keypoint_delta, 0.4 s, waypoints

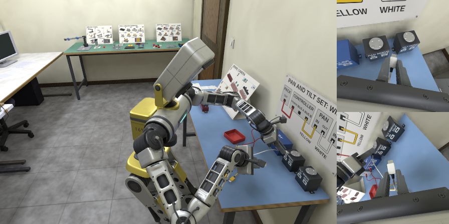R 366 671 683, 71 59 38, -12 64 -76, 16. L 535 692 794, 64 72 -27, -39 0 -92, 16. Base. Camera 1627, -1 51 86, 100 2 0

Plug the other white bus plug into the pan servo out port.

R500500500498510488502490512 L489547474525501562501501536 B500500500
